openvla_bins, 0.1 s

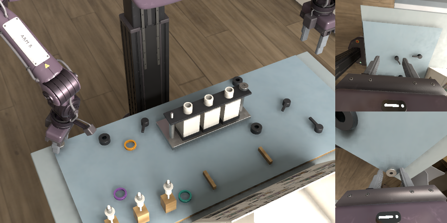R -323 95 1333, -24 58 78, -32 71 -63, 44. L 440 -209 1354, 1 67 74, 44 66 -60, 60. Base. Camera 1933, -1 -67 -74

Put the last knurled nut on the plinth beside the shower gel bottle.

128 128 128 128 128 128 36 128 128 128 128 128 128 140 128 128 128
